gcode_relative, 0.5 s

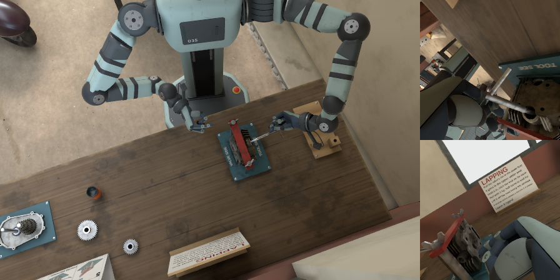R 378 -15 101, 28 95 -17, 96 -29 -1, 0, tips 17 37 67, 15 40 104, 5 37 62, -8 34 55. L 439 193 140, 19 -94 -27, 83 1 56, 0, tips 12 -52 97, 18 -35 102, 3 -24 94, -9 -37 46. Base. Camera 834 -45 1335, -31 2 -95, 13 99 -2

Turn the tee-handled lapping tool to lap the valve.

T1 G91 G1 X-0.3 Y-0.1 Z0.1
T2 G91 G1 X-8.1 Y3.7 Z-20.0 A31.4 B-53.3 C-35.5 S0.0
